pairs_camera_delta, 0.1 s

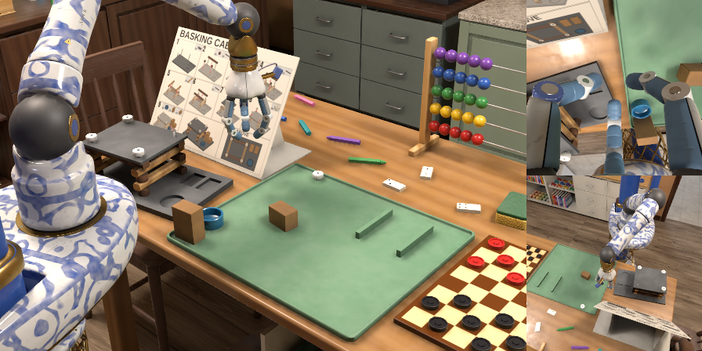R -36 -101 1615, 3 88 47, 12 47 -88, 32, tips 0 -24 147, 20 12 147, -21 12 147. Base. Camera 840, -4 -87 -48

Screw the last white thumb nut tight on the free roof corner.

position x=+53 y=-2 z=+8 rotation rx=+0.7 ry=-1.9 rz=-1.7 grip=+1 thumb thumb_x=+0 thumb_y=+0 thumb_z=+0 index index_x=+0 index_y=+0 index_z=+0 middle middle_x=+0 middle_y=+0 middle_z=+0 | base forward=+0 left=+0 turn_left=+0.0
